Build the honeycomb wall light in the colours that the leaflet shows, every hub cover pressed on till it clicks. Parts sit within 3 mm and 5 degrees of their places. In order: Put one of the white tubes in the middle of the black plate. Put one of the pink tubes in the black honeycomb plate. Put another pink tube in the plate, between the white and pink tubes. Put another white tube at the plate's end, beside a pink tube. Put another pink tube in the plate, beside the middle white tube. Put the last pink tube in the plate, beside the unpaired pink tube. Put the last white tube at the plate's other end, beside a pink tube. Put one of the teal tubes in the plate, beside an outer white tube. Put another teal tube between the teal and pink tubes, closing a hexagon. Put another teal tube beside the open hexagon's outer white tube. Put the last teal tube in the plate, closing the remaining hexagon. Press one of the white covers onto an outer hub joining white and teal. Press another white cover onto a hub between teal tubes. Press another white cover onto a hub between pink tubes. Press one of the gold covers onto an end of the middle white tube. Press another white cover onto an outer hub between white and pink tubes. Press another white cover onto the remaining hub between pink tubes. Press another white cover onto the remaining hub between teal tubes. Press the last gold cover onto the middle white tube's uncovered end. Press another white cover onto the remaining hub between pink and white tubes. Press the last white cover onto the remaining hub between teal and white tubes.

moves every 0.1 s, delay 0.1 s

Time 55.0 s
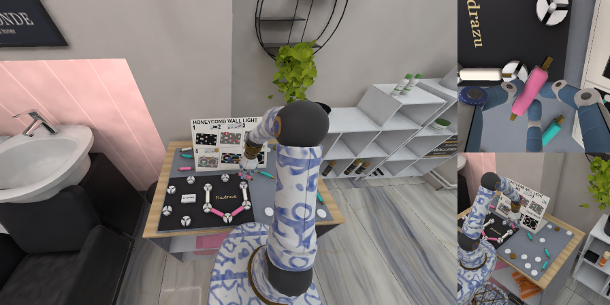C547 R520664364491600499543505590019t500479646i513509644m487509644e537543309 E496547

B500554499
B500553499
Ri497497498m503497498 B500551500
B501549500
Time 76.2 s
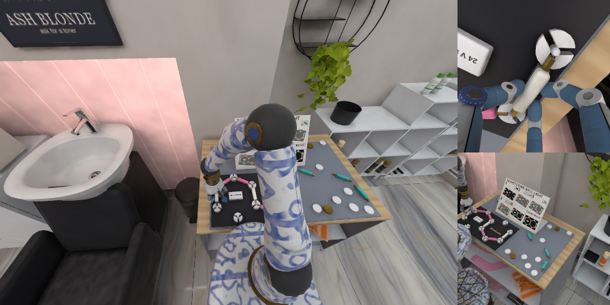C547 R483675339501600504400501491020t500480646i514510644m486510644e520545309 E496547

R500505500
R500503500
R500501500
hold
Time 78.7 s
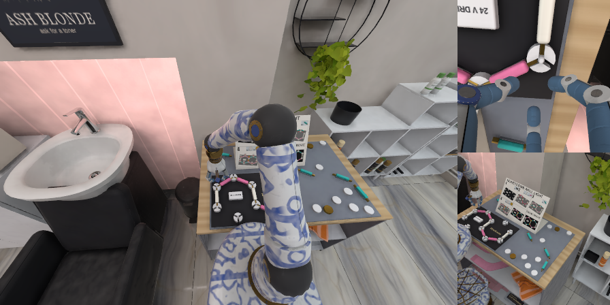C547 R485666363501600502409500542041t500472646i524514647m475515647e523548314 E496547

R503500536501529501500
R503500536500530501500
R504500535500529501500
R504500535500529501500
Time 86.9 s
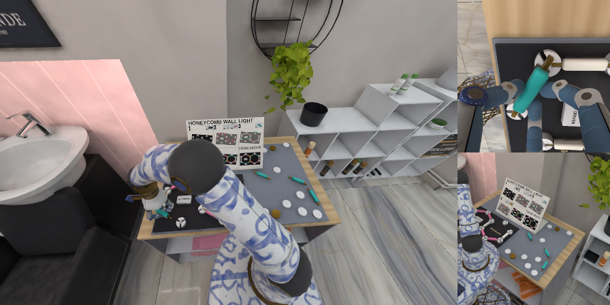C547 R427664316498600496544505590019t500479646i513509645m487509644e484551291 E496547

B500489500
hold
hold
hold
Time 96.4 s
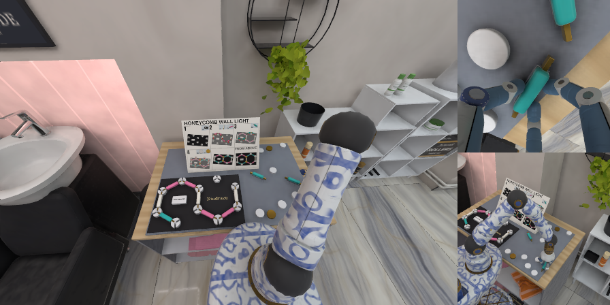C547 R604678341501600500598499521025t500478647i517510647m483510647e563552312 E496547

Rt500509498i493496497m506496497
Rt500509497i492495496m506496496
Rt500508497i492494496m507495496
Rt500508497i494494497
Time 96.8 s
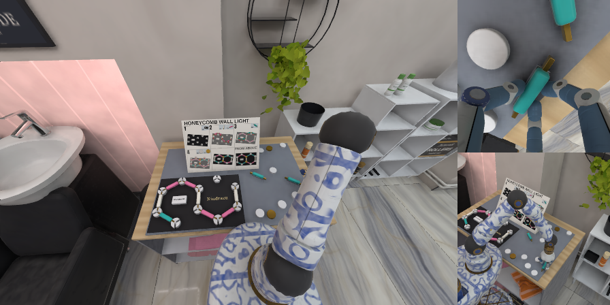C547 R604679341501600500598499521020t500480647i514510646m486510645e563552313 E496547

Ri494495497
Rm504496498
R500498500
R500489500
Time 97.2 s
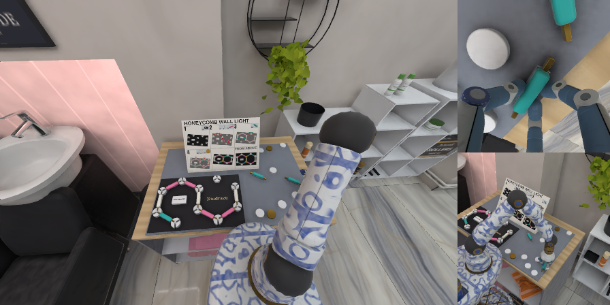C547 R604678341501600500598499521018t500480647i512510645m487510645e563552313 E496547

R497480500500499500500
R486473498500495500500
R472470495500491500500
R455480493499487500500
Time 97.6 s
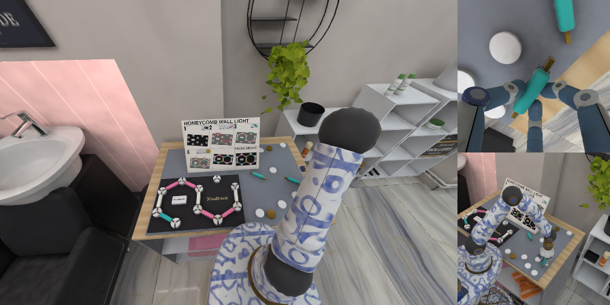C547 R599669341501600500597499526018t500481647i512510645m487510645e558547308 E496547

R443493491498484500500
R438499491498481500500
R437500491499479500500
R438500490499477500500
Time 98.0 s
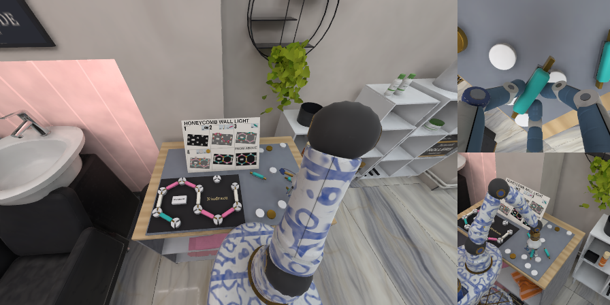C547 R575665337502600499586499550018t500481647i512510645m487510645e546538299 E496547

R439500490498476501500
R440500491498476501500
R440500491498475501500
R441500491498474501500
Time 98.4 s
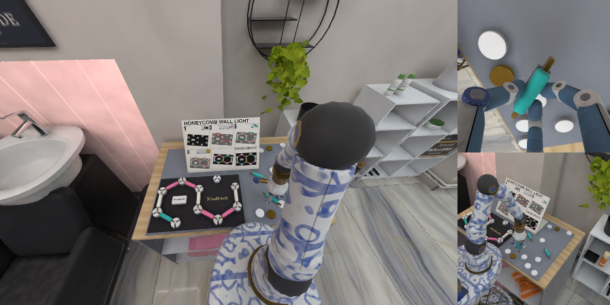C547 R545665332503600498559500581018t500481647i512510645m487510645e535534290 E496547

R440500491498474501500
R440499491498474501500
R442500491498475501500
R442500492498475502500
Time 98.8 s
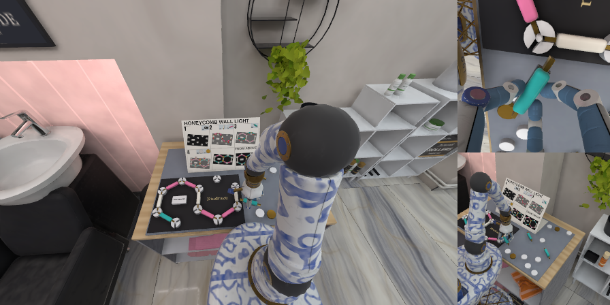C547 R519665328504600497522502597018t500481647i512510645m487510645e527534288 E496547

R440500491497475502500
R440500491497475502500
R438500491498475502500
R437500491498477502500
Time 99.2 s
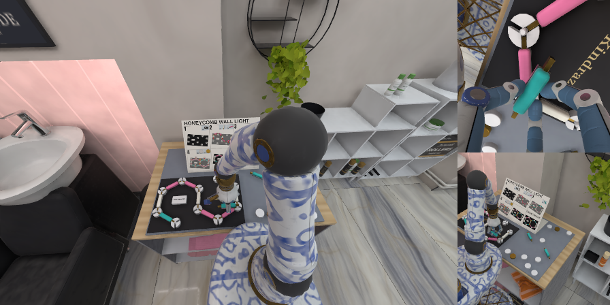C547 R492665323505600495484506599018t500481647i512510645m487510645e518536290 E496547

R437500491498478502500
R438500491498480502500
R440500491498482502500
R446502492498486502500
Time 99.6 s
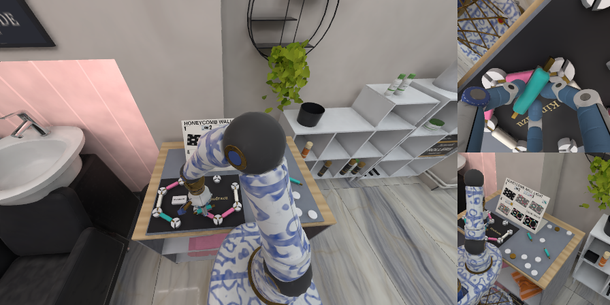C547 R465665319506600494454508589018t500481647i512510645m487510645e507541294 E496547

R456504494499490502500
R470510496500493501500
R483514498500496501500
R492509499
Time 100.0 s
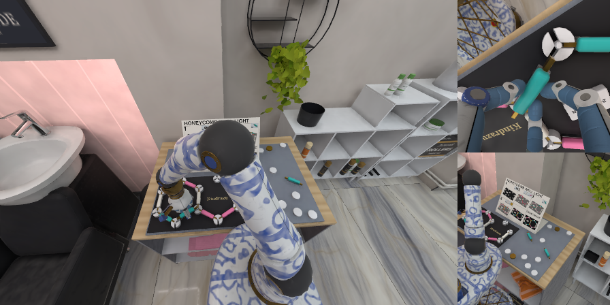C547 R452669317506600493445509583018t500481647i512510645m487510645e499546297 E496547

Ri496494497m504495498
hold
R501500501
hold
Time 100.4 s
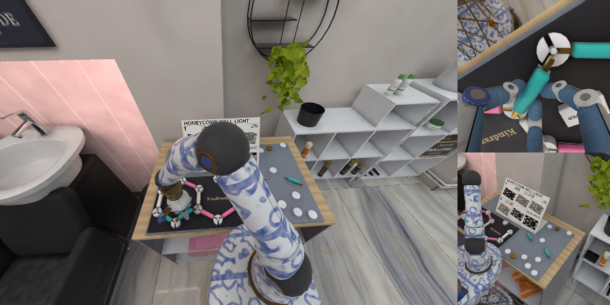C547 R450670316505600493444508582018t500480647i512510645m487510645e497547298 E496547

hold
R500500500500499500500
R501502501
R501503501
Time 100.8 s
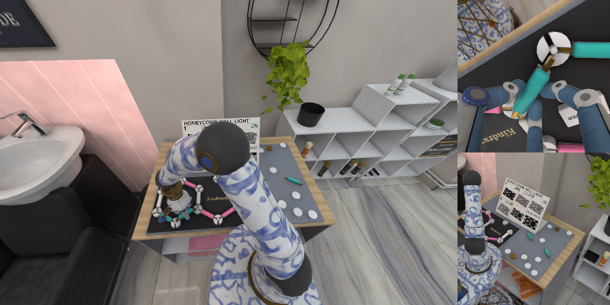C547 R450670317505600493443508582018t500480647i512510645m487510645e497547298 E496547

R500504500
R500505500
R500505500
R500505500
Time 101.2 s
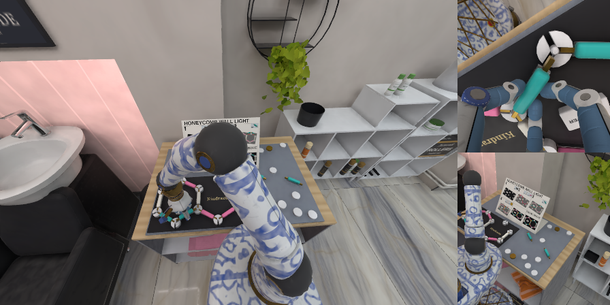C547 R451673317505600493443508582018t500480647i512510645m487510645e496548299 E496547

R500505500
R500505500
R500505500
R500505500
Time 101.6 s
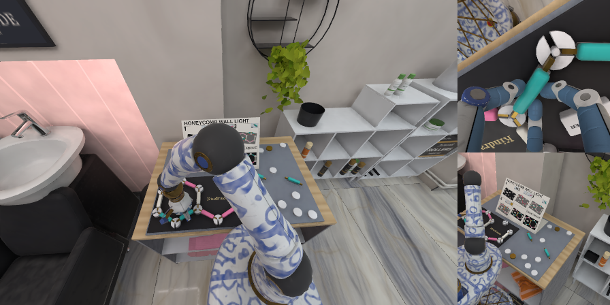C547 R451675317505600493443508582018t500480647i512510645m487510645e495549299 E496547

R500505500i497494498m503495498
R501503500
R501501500
R500500500i496495497m503496498
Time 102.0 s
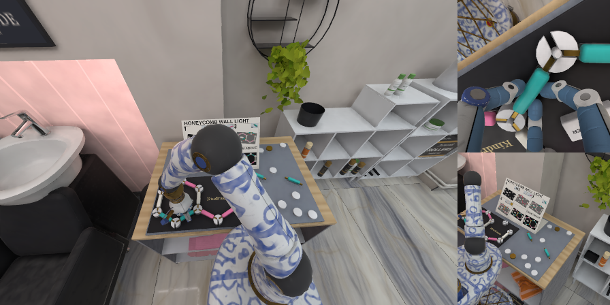C547 R451677317505600493443508582018t500480647i512509645m487510645e494550300 E496547

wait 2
Rt500506497i497496498m502497498
Rt500500498i504500500m496500500
Rt500494499i510503501m490503501
Rt500492500i512505502m488505502
